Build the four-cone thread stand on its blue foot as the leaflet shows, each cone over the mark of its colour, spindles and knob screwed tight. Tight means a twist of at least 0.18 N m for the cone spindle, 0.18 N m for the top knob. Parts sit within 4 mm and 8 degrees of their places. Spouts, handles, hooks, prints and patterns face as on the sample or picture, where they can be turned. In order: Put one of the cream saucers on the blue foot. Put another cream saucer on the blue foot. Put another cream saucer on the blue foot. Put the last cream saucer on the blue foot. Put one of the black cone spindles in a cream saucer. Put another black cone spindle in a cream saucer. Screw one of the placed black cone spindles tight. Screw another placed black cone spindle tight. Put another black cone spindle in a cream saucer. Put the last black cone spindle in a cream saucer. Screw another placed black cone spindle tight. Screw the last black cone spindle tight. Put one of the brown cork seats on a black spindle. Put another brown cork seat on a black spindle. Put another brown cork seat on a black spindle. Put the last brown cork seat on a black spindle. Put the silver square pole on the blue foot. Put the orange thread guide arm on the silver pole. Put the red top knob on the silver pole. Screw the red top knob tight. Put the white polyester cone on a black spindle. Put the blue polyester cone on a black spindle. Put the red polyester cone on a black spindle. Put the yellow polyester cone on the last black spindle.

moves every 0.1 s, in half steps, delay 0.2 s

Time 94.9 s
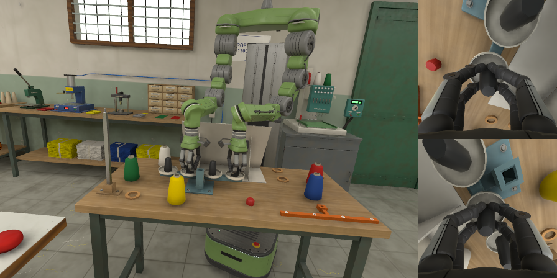C514 R488589478500600500449500414003t520491645i518510646m482510646r482486645e512517551 L538589476500600500480500598002t521508645i518490645m482490645r482513646e595520528

hold
hold
R501498502 L501498502
hold
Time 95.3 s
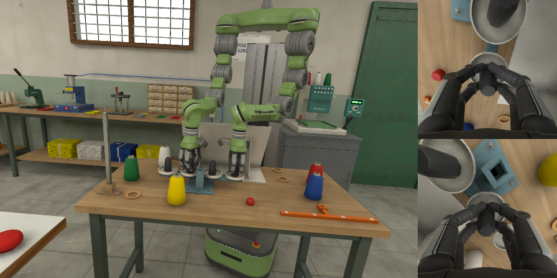C514 R488589478499600500439499421002t520491645i518510646m482510646r482486645e512517551 L538589476499600500493500600002t521508645i518490645m482490645r482513646e595520528

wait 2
R500500502
Rt499509495i500483491m500483491r500518492 L504498501500498500500t499493496i500516492m500516492r500481491
R499502504500498500500t499499499i500497497m500496497r500506498 Lt499503500i500503498m500503498r500494497
R501502504t499490501i500509500m500508500r500495500 Lt499511502i500491501m500491501r500506500
R501500504502498500500t499489501i500512501m500511501r500493501 L503500503500498500500t499513501i500489501m500488501r500508500
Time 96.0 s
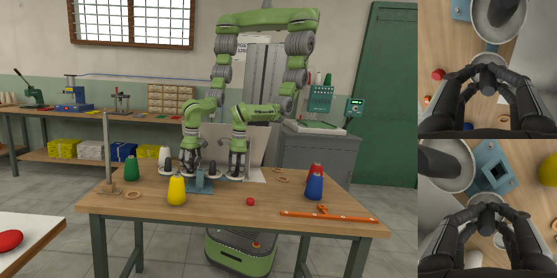C514 R488589478499600500439499420004t520490645i518510645m482510645r482486646e513517551 L538589476500600500492500600003t521509645i518490645m482490645r482513646e595520528

R501500504502492500500t498489502i500512502m500512502r500492502 L503500503500490500500t498513502i500488502m500488502r500508501
R501500502500456500500i500510501r500494501 L501498502500456500500t498508501m500493501r500506501
R502498500500418500500t499499500i500503500m500502500r500498500 L500498502500418500500t499501500i500498500m500498500r500502500
R502498500500398500500t500501500i500499500m500499500 L500498502500396500500m500501500
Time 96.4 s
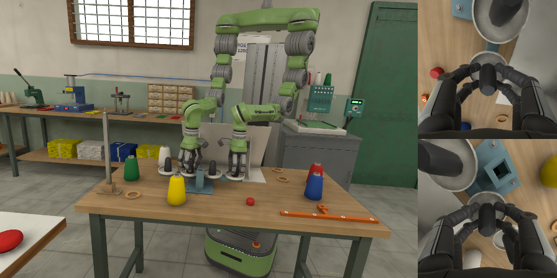C514 R488590479499600500450500414028t518478647i518522647m482522647r482479647e513517551 L539589476500600500479500598028t519523647i518478647m482478647r482521647e596520528

R502498500500394498500r500501500 L501500502500390502500t500498500r500499500
R501500502500392498500 L502498500500390502500
R500498502500392500500 L502498500500390500500
R501500502500392500500 L500498500502390500500
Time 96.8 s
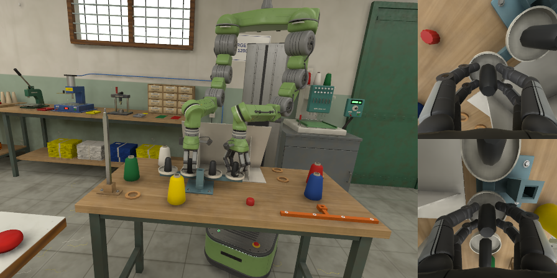C514 R488590478500600500512500401026t518479647i518522647m482521647r482478646e513517551 L539589476499600500424500565027t519522647i518479646m482479647r482521647e596521529

R501498502500394500500 L501500502502390500500
R502498500500392500500 L501500502500390500500
R501498502502392500500 L500498502500390500500
R501498502502392500500 L501498502500390500500
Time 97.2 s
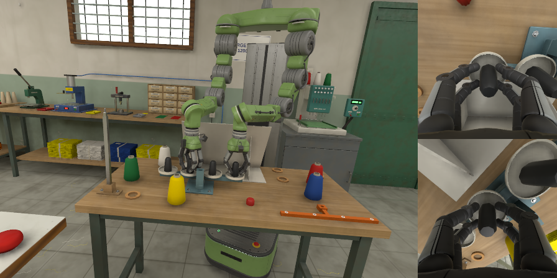C514 R488590478500600500577500436026t518479647i518521647m482521647r482479647e512516551 L539589476500600500400500492027t519521647i518479646m482479647r482521647e596522528

R501500502500394500500 L502498500500390500500
R502498500500394500500 L501500502500392500500
R500498500500392500500 L501500502500392500500
R500498502500392500500 L500498502502390500500
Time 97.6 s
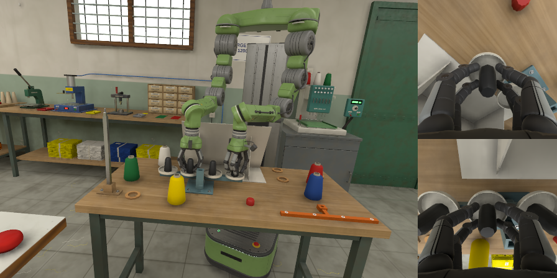C514 R488590478499600500599501516026t518479647i518521647m482521647r482479647e513515551 L539589476500600500442500419027t519521647i518479646m482479647r482521647e596523529

R501498502500392498500 L500498500502390500500
R501498502502394499500 L500498500500390500500
R501500502500394500500 L501500502500390500500
R502498500500394500500 L501498502500390500500
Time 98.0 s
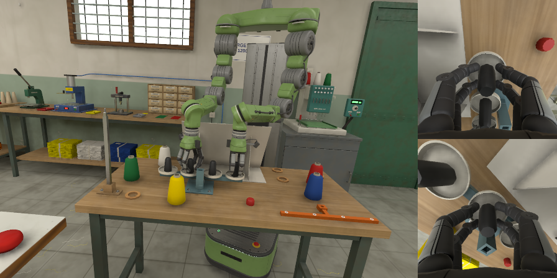C514 R488590478500600501560500580026t518479647i518521647m482521647r482479647e512514551 L539589476500600500516500401027t519521647i518479646m482479647r482521647e596523528

R501500502500392500500 L502498500500390500500
R500496500500392500500 L502498500500392500500
R501500504500392500500 L501500502500390502500
R500498500500394500500 L501500502500390502500
